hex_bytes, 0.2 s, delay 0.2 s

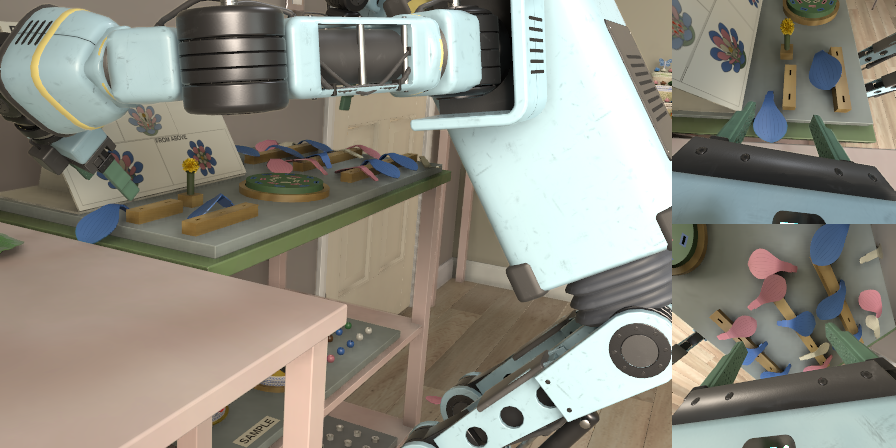R -13 115 1501, -14 99 10, -62 -16 76, 110. L -297 199 960, 31 68 67, 82 17 -55, 76. Base. Camera 1085, 1 25 97, 100 -5 0

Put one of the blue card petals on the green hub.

8008008008008008000007317C07F88128927034F2800800800
